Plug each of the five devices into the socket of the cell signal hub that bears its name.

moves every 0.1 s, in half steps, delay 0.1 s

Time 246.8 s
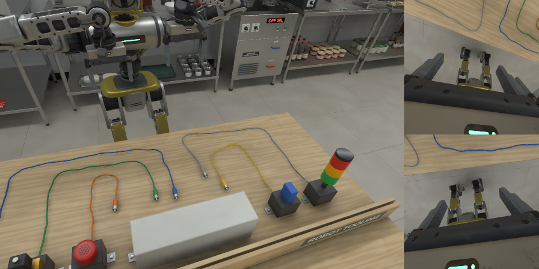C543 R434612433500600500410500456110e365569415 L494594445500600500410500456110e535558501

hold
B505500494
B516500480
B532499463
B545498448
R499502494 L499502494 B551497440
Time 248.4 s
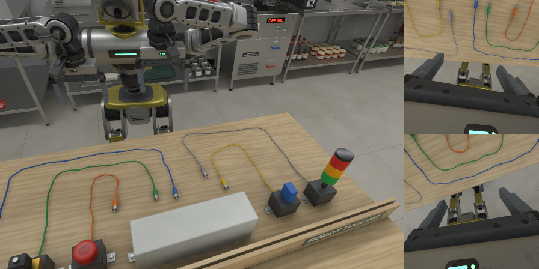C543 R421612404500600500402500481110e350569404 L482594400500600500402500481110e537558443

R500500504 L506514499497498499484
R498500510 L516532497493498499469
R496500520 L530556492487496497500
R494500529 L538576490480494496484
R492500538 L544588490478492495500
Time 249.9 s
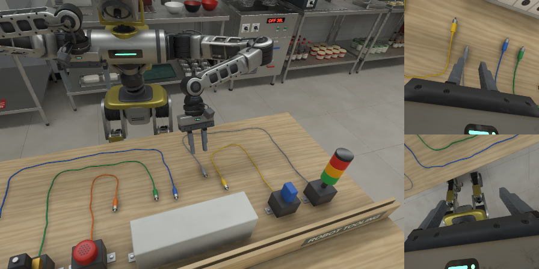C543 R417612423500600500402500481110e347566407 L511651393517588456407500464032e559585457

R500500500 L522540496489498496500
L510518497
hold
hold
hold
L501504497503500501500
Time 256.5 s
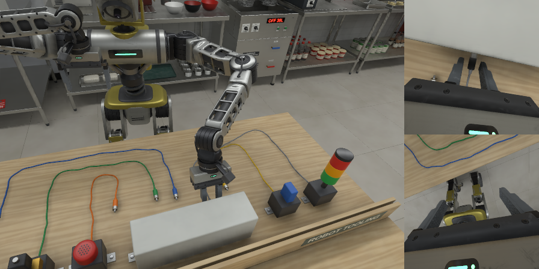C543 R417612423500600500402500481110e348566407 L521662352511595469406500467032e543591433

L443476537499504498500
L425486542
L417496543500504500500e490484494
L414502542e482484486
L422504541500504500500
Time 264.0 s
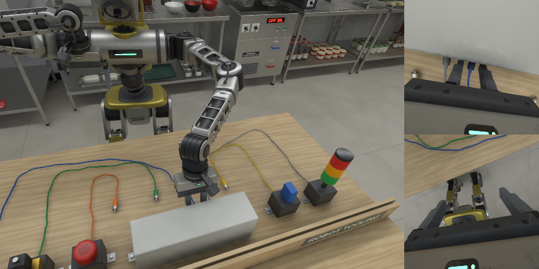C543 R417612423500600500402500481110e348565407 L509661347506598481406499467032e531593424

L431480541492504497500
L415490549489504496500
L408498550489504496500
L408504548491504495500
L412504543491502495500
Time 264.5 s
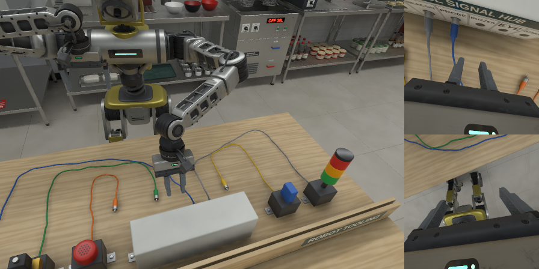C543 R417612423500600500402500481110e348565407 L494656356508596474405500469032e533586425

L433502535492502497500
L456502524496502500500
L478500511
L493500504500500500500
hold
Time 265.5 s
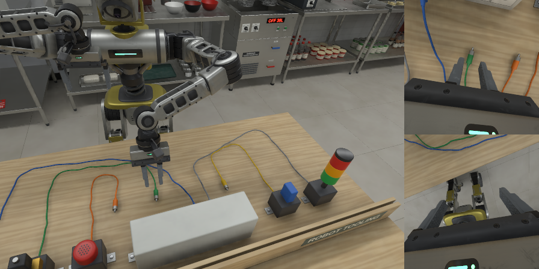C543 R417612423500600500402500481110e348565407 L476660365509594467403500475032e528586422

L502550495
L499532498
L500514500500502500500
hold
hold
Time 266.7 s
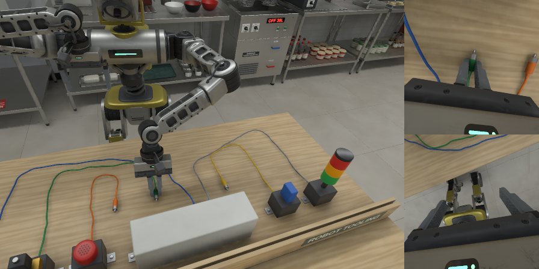C543 R417612423500600500402500481110e348565407 L477671364507594467402500480014e527592421

L506462495
L528446493498496501500
L553442494498496501500
L580456494500494500500
L598476496500492500500e552482541
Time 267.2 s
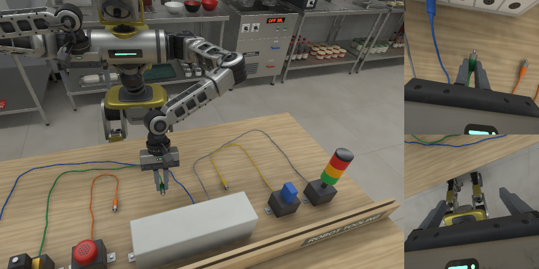C543 R417612423500600500402500481110e348565407 L483661362507594466403499477014e532587425

L608490498500492500500e554490547
L611492499500492500500
L611492499500492500500
L608494498500492500500
L603506496500494500500
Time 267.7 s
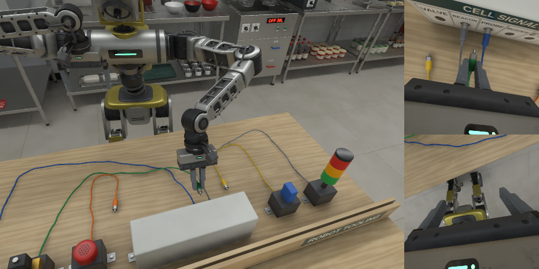C543 R417612423500600500402500481110e347566407 L514657362510594466405499470014e546586437

L593520494499494498500
L566532494
L535532494
L512522496500498500500
hold
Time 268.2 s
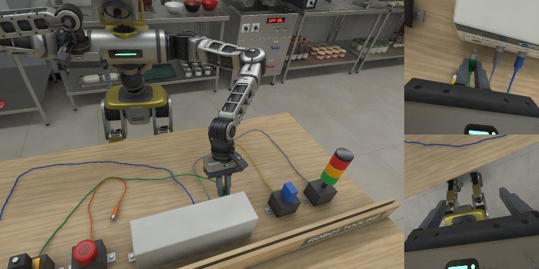C543 R417612423500600500402500481110e348566407 L531662361511594467406499467014e551590443

L500500500
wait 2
L503498492
L505498482500502500500
L505500479
L505500484
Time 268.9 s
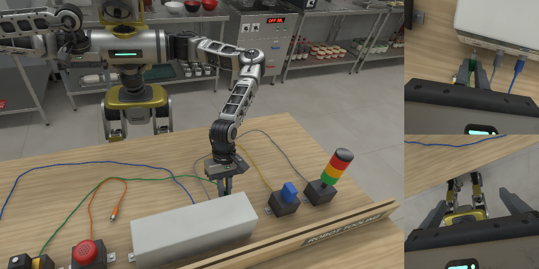C543 R417612423500600500402500481110e348566407 L532663359511594467406499466014e550591442

L505498487
L505498484499500498500
L507500479496500497500
L510500475494500496500
L512498470492500497500
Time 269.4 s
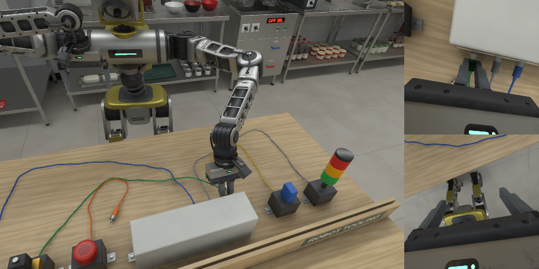C543 R417612424500600500402500481110e348566407 L533663356511594468406500467014e548591439

L513498467490500498500
L511498472
hold
hold
L507498483495500498500
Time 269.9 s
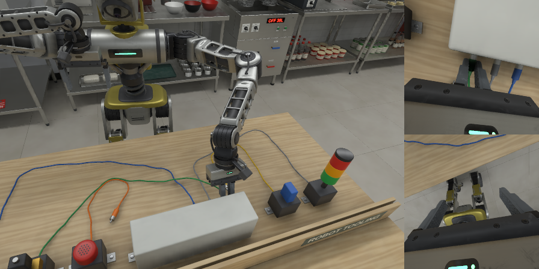C543 R417612424500600500402500481110e348566407 L533663355512594467406500467014e548592438

L505498491497500499500
L501498497
L499500503498500501500
hold
hold
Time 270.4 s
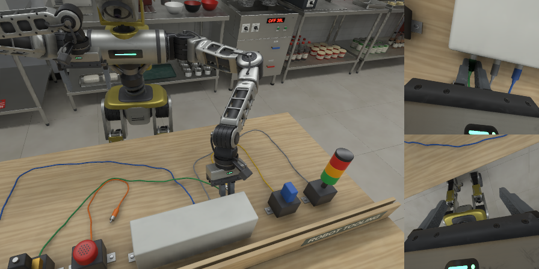C543 R417612423500600500402500481110e348566407 L533663355511594467406500467014e548592439

L499500503500500500519
hold
hold
hold
L500500500
hold
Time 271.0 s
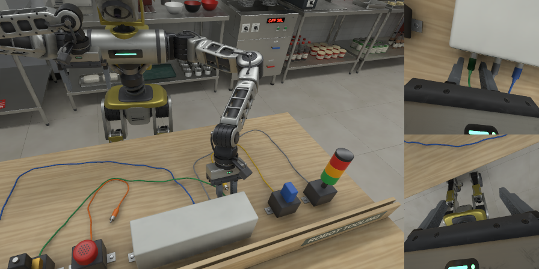C543 R417612423500600500402500481110e348566407 L533663355511594467406500467033e549592439

hold
L498486505
L498474514e509482513
L498470541e523476533
L499474570500498500500e535480554
L499486585500496500500e539486566
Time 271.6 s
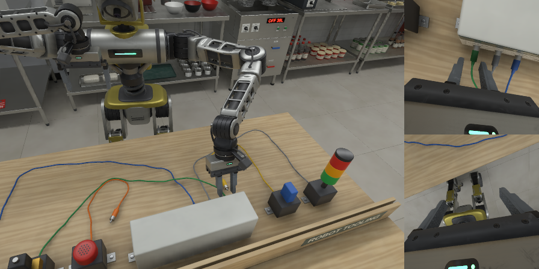C543 R417612423500600500402500481110e348565407 L533658361511594467406500467033e551588443

L500496587
L500502567502498499500
L502502544
L502502521
hold
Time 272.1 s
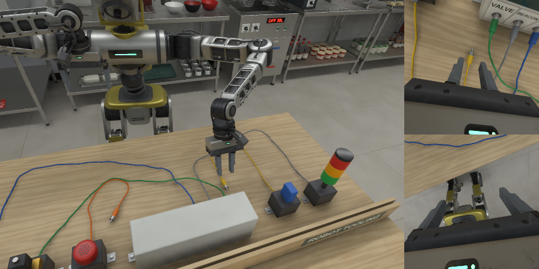C543 R417612423500600500402500481110e348566407 L533657378513594467406500465033e559587457

hold
hold
L500516496501500502500
L503532492
L505552491501502502500
L503560492
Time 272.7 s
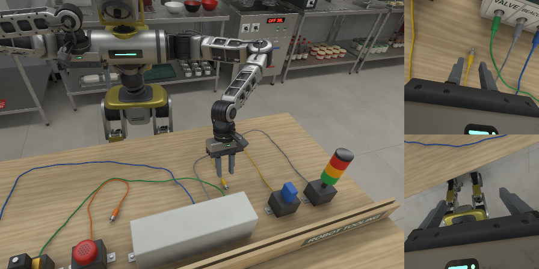C543 R417612423500600500402500481110e348566407 L533660378512594468406500465033e559588457

L500552496500502500500
L501532497
L500514500
hold
hold
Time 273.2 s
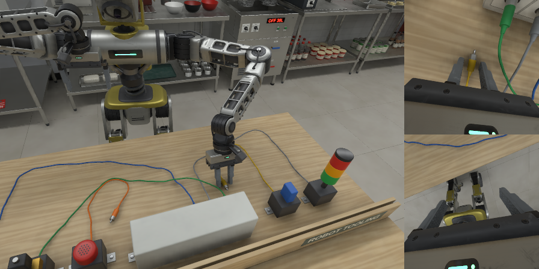C543 R417612423500600500402500481110e348566407 L533671377511594468406500466033e558592454

L500500500500500500468
hold
hold
hold
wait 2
L500480496
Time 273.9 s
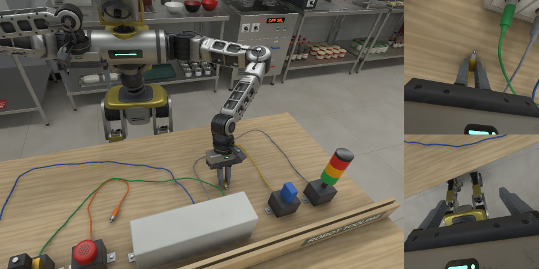C543 R417612423500600500402500481110e348566407 L533671377511594468406500466014e558592454

L496460491
L476444478
L450440462e477472462
L426456449e460474437
L409478442e443480421
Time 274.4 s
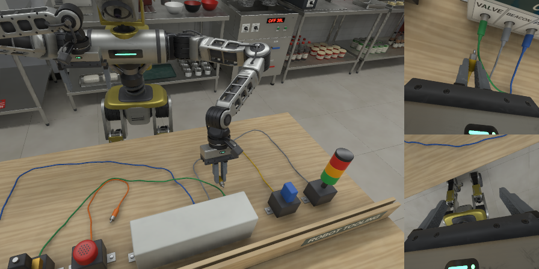C543 R417612423500600500402500481110e348566407 L526659371511594468406500466014e556588450

L401492439
L399492440497502499500
L399490440
L402494441
L406504440
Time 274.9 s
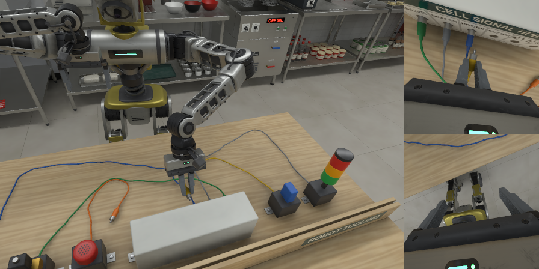C543 R417612423500600500402500481110e348566407 L500656355512594467406500467014e538586430

L414516442
L441528458
L472534474
L492524488
hold
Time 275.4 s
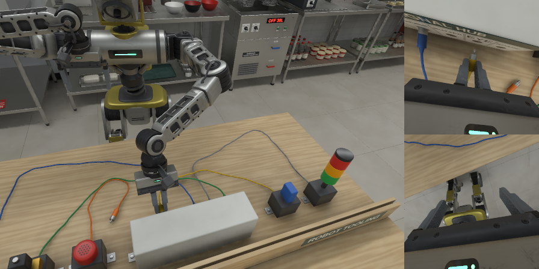C543 R417612423500600500402500481110e348566407 L484662344511594467406500467014e520591418

L500500500
hold
L502500499
L505500491
L508502485
L505502484
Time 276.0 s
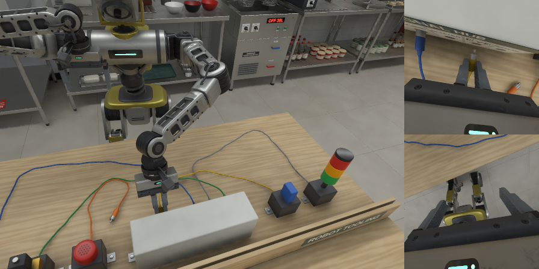C543 R417612423500600500402500481110e348566407 L485663342511594467406500467014e519592417

L504500485
L505498484
L506500486
L508500480497500499500
L510500475494500496500
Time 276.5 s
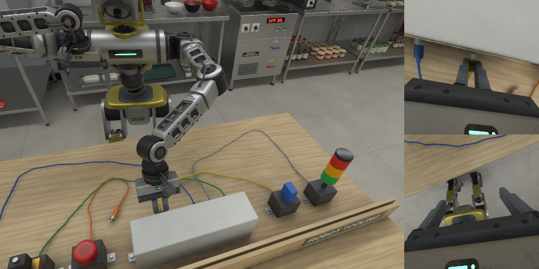C543 R417612423500600500402500481110e348566407 L486663339511594468406500467014e516594416

L512500470492500497500
L512498470490500498500
L511498472
hold
hold
L509500482493500499500
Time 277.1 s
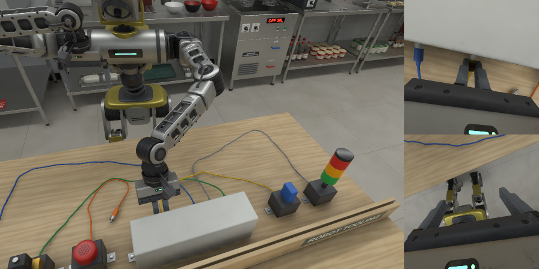C543 R417612424500600500402500481110e348566407 L486663338512594468406501467014e515595416

L505500491496500500500
L504500498498500501500
L501500502
L499500503
hold
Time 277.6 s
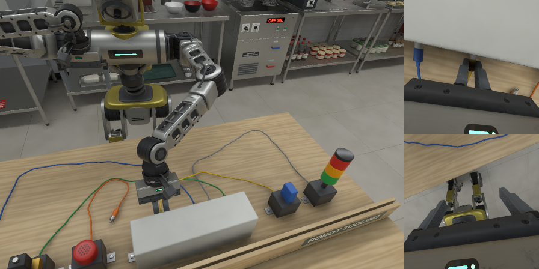C543 R417612423500600500402500481110e348566407 L486663338511594467406500467014e516594416

hold
L499500503500500500519
hold
hold
hold
hold
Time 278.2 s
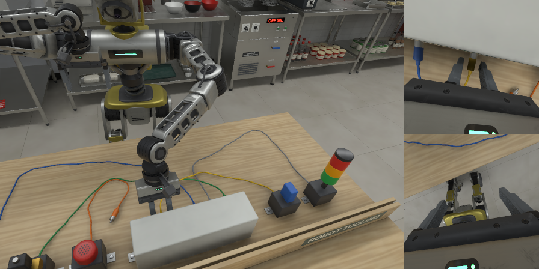C543 R417612423500600500402500481110e348566407 L486663338511594467406500467033e516594416

hold
L495482507502504499500
L484466512502508499500
L452466517500520500500
L423478520500532500500
L405490520501538502500
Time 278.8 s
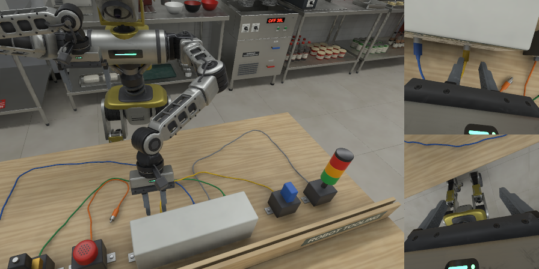C543 R417612423500600500402500481110e348566407 L479657341508594466403500477033e517591417

L402498519501538502500
L402502517500538500500
L406502517502536499500e454498489
L427502514502528499500
L452502510500518500500
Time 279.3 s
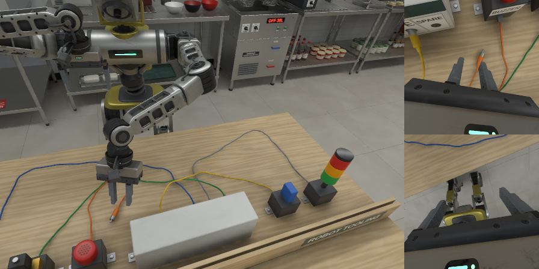C543 R417612423500600500402500481110e348566407 L454657346497594467401500511033e508591414

L476502505
hold
L502500499500500500500
L502500499
hold
L500502500
L500514496
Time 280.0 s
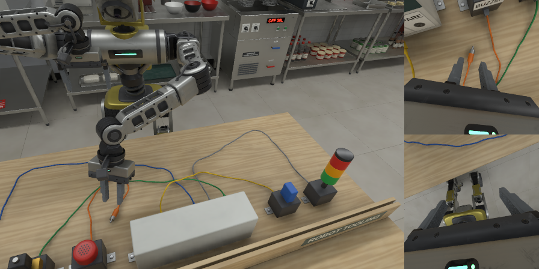C543 R417612423500600500402500481110e348566407 L449657347495594467401500516033e504591413

L500530491500502500500
L498550487
L498560487499502503500
L499550494
L501532497
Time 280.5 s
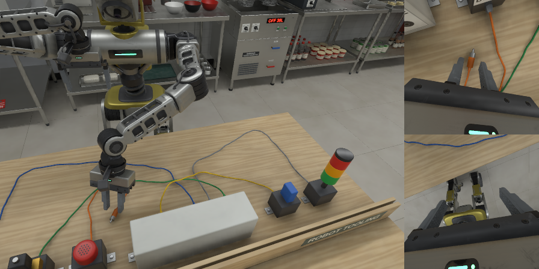C543 R417612423500600500402500481110e348566407 L449666345494594467402500518033e502597413

L500514500
hold
L500500500
L500500500500500500468
hold
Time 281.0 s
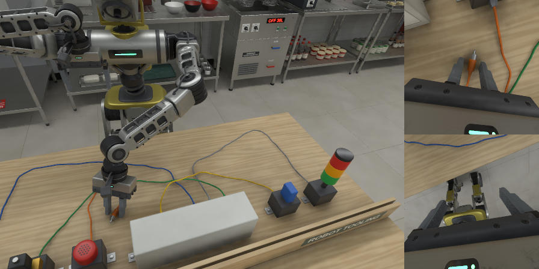C543 R417612423500600500402500481110e348566407 L449671344493594466402499518033e501599413

hold
hold
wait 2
L502480499500498500500
L507460496500494500500
L531444496499486498500
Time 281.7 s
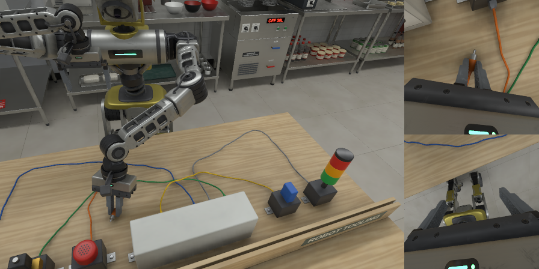C543 R417612423500600500402500481110e348566407 L449670344493594466402499517014e502599413

L561442501499476498500
L589454505500470500500
L606474512500468500500
L614488515500466500500
L614492515499464498500
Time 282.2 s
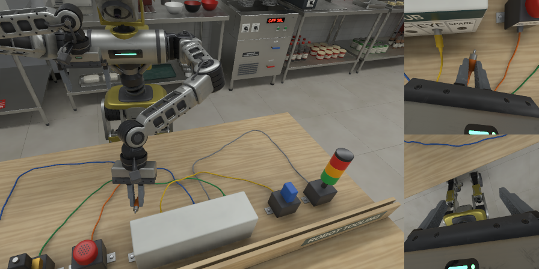C543 R417612423500600500402500481110e348566407 L467657345501594465400500496014e514590416

L612504514499466498500
L603516510500470500500
L573528504500480500500
L539534498499488498500
L514524497
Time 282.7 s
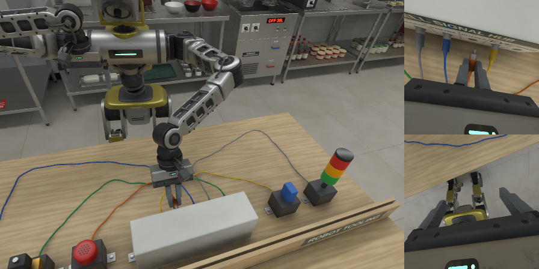C543 R417612423500600500402500481110e347566407 L495660348511593466405500468014e529589423

hold
hold
hold
L504500489501502502500
L506500481
L506500481
